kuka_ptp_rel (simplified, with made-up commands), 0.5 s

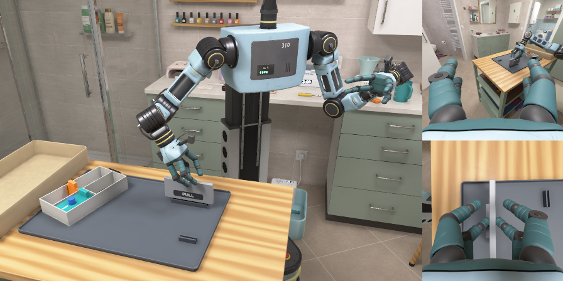R joints -18 38 37 109 74 -95 29, 383 -420 103, 34 43 -84, 79 -62 0, 34, tips 19 -25 131, 19 25 131, -19 11 132, -19 -12 132. L joints 3 16 23 125 -79 88 -137, 416 170 321, 32 -95 -7, -95 -32 0, 112, tips 19 66 131, 19 -66 131, -19 -66 131, -19 66 131. Torso joints 780. Base. Camera 1293 -688 687, -85 31 -43, 35 94 -1

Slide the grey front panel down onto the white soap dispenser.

R: PTP_REL {A1 -7.29, A2 -10.57, A3 15.38, A4 16.37, A5 -11.05, A6 0.44, A7 29.24}
R: GRIP(33.4)
L: PTP_REL {A1 0.07, A2 0.01, A3 -0.08, A4 -0.10, A5 -0.05, A6 -0.02, A7 -0.01}
